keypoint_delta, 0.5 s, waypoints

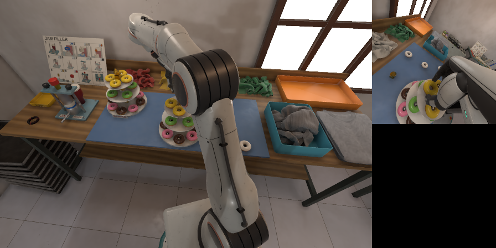R -19 484 618, 0 100 -1, 99 0 -14, 30, tips 22 30 176, 22 100 178, 9 62 99, -14 58 88, -30 56 80. Base. Camera 726, 0 76 65, 100 0 0

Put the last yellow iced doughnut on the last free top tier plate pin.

R500528497505501498496501500t500501500i500499500m500500503r500500503l500500502 B500500500
